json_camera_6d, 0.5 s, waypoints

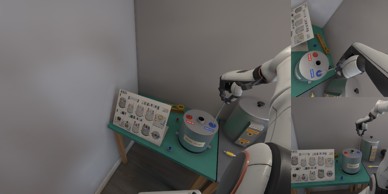R 404 10 587, 19 71 68, -25 -63 73, 0, tips 21 53 176, 23 78 178, 9 64 90, -14 60 80, -31 59 73. Base. Camera 787, 0 -79 -61
{"arm": {"position": [0.404, 0.010, 0.587], "rotation": [-0.951, 0.305, -0.059, -0.249, -0.634, 0.732], "gripper": 0.000, "thumb": [0.021, 0.053, 0.176], "index": [0.023, 0.078, 0.178], "middle": [0.009, 0.064, 0.090], "ring": [-0.014, 0.060, 0.080], "little": [-0.031, 0.059, 0.073]}, "base": [0.000, 0.000, 0.000]}

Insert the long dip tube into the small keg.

{"arm": {"position": [0.404, 0.021, 0.595], "rotation": [-0.951, 0.304, -0.056, -0.246, -0.636, 0.731], "gripper": 0.000, "thumb": [0.022, 0.059, 0.174], "index": [0.024, 0.073, 0.176], "middle": [0.009, 0.064, 0.090], "ring": [-0.014, 0.060, 0.081], "little": [-0.030, 0.059, 0.073]}, "base": [0.000, 0.000, 0.000]}
